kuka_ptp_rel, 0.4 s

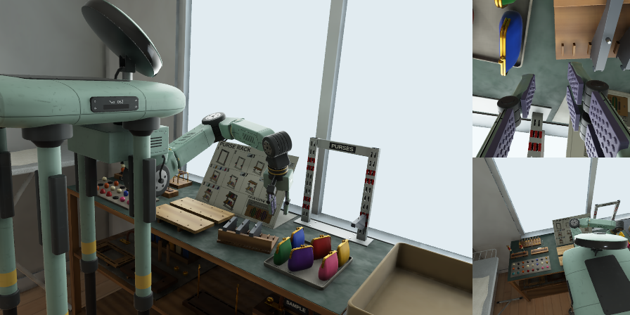R joints -7 110 79 120 83 101 53, 526 -316 924, 34 7 -94, -24 97 -1, 34. Torso joints 599. Base. Camera -483 -876 1354, 78 58 -23, 61 -79 6

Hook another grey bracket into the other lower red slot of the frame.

PTP_REL {A1 -4.10, A2 -0.66, A3 -0.56, A4 12.37, A5 -1.64, A6 -1.23, A7 -10.79}
